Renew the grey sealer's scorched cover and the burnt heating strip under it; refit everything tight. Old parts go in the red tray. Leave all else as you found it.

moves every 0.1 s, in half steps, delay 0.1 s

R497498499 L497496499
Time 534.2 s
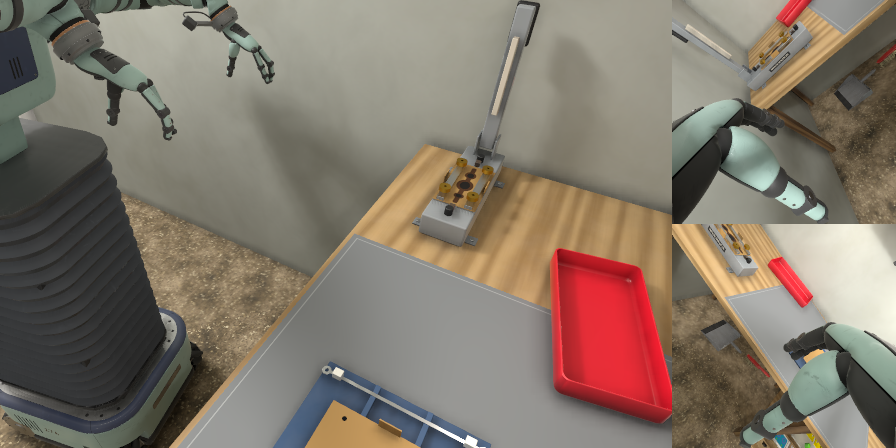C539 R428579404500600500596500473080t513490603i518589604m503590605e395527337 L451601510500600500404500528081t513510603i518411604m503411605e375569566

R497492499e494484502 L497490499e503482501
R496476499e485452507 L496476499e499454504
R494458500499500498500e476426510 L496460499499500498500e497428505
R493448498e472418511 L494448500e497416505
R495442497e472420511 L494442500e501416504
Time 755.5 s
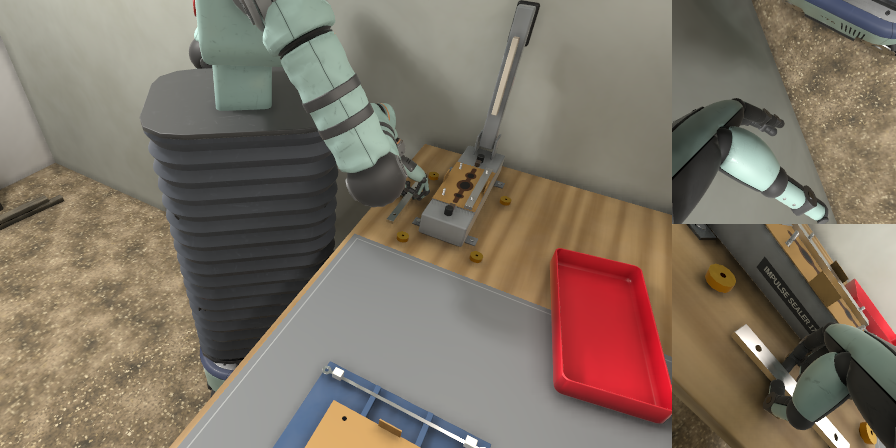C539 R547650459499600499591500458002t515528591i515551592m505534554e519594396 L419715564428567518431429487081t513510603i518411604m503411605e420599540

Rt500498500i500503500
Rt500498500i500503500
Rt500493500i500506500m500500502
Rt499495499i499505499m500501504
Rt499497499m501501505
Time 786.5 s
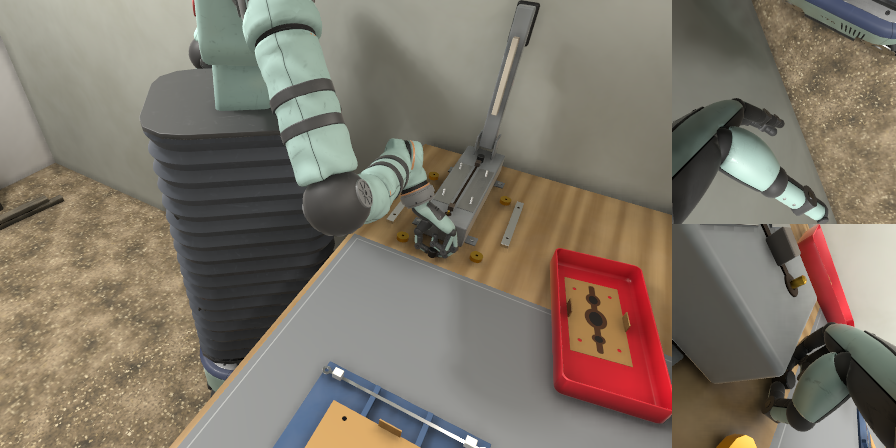C539 R553650411489596473588496452006t514525590i515550592m505537553e503587370 L419715564428567518431429487081t513510603i518411604m503411605e420599540

Ri499503500
Rt499494500i498509500m500500501
Rt499493501i498510501m500500505
Ri499509501m500499506
Rt500496501m500499506
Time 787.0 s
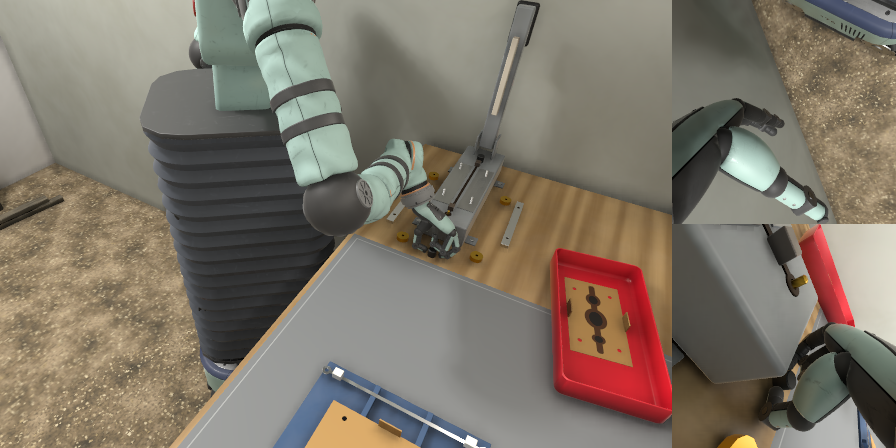C539 R553650411489596473588496452016t513519590i514559591m505537556e503587370 L419715564428567518431429487081t513510603i518411604m503411605e420599540

R500496500t501500501i500501500m500500505
R500476500t501505499i501494498
R501450502t501514496i502485494m500501500
R501426504t502522491i504479489m500500497e493496492
R503412509502500499500t500498501i499503502m500500501e496500499
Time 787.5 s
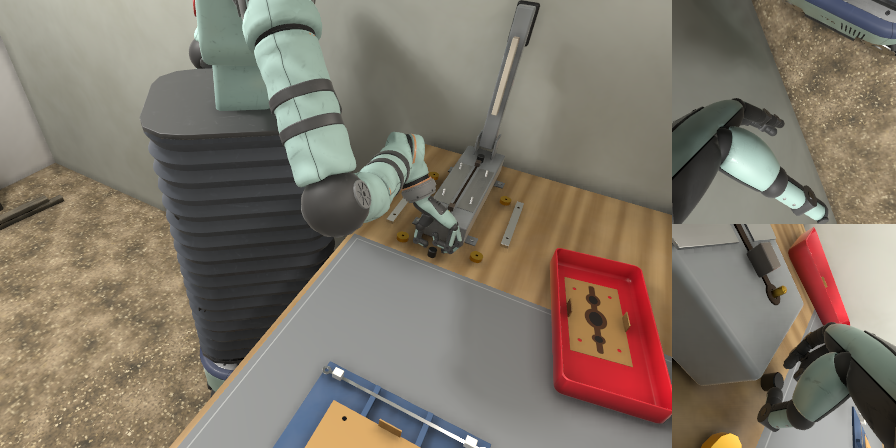C539 R553645411489596473588496452011t514522589i515555590m505537561e502587369 L419715564428567518431429487081t513510603i518411604m503411605e420599540

R516422528504500499500m500500502e503516520
R529442549508500497500m500500502e515528544
R540466571511500494500i499506502m500500501e531532561
R549486589513500494500e545528571
R553496596515500493500e552520575
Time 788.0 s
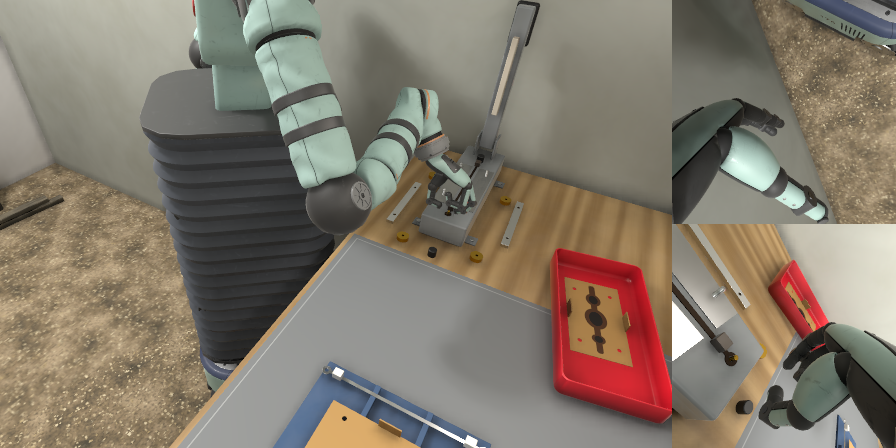C539 R558628421492597479588497452013t514521590i514558592m505537562e505592377 L419715564428567518431429487081t513510603i518411604m503411605e420599540

R554498598515500493500e555508570
R553498596516500492500e557500570
R553496596516500492500e556492566
R553496596516500492500e554486566
R554498598516500492500e552480567
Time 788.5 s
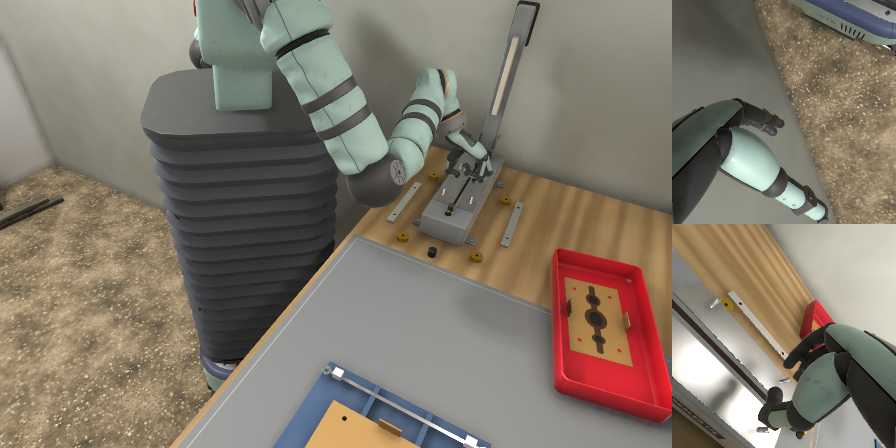C539 R573628448497600492587499451015t514520590i514559592m505536562e520594397 L419715564428567518431429487081t513510603i518411604m503411605e420599540

R553498596516500492500e549478566
R552498594516500492500e545474565
R546504582516498492500e535474556
R535512562513498494500e527478544
R520522534507500496500e515488525
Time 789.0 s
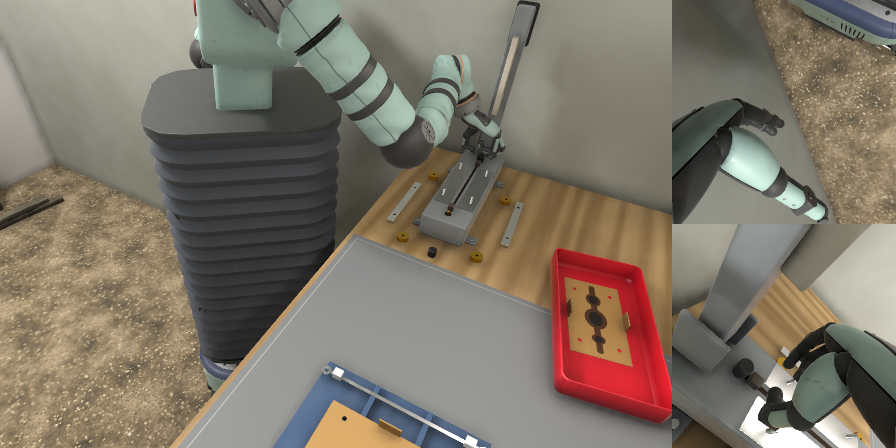C539 R587628474503600506587500451015t514520590i514559592m505536562e532588416 L419715564428567518431429488081t513510603i518411604m503411605e421599540

R506528511
R499528498
R499524496
hold
hold
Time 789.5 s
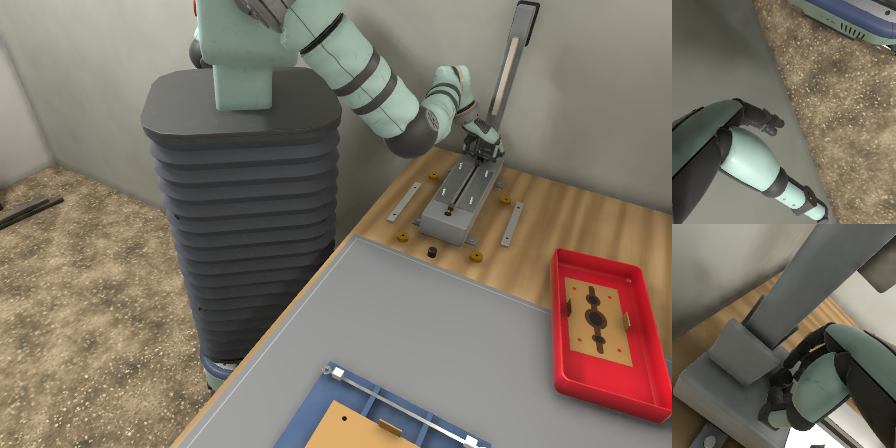C539 R590636479505600509587500451015t514520590i514559592m505536562e534587420 L419715564428567518431429487081t513510603i518411604m503411605e420599540

R499498498
hold
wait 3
R497498497
hold
hold
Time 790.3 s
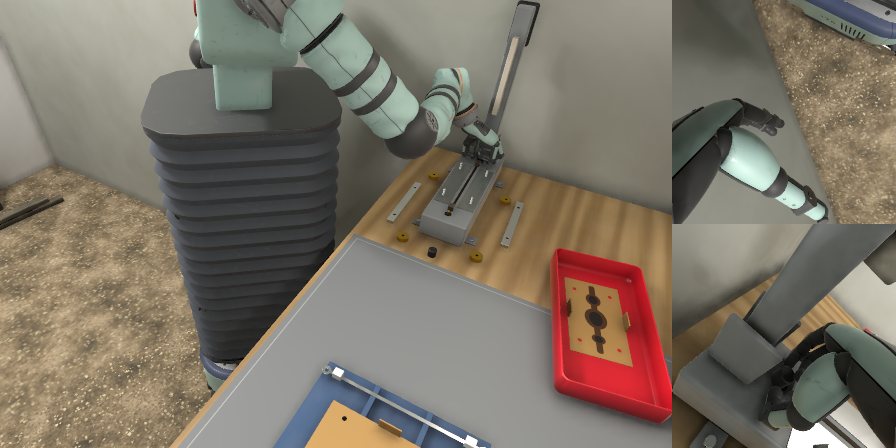C539 R590636479505599509587500451015t514520590i514559592m505536562e534587419 L419715564428567518431429487081t513510603i518411604m503411605e420599540

hold
R500498500t501505500i501495500
hold
R500498500t500504500i500495500
Rt500502500i500495500
Ri501495500
Rt500502500i500499500
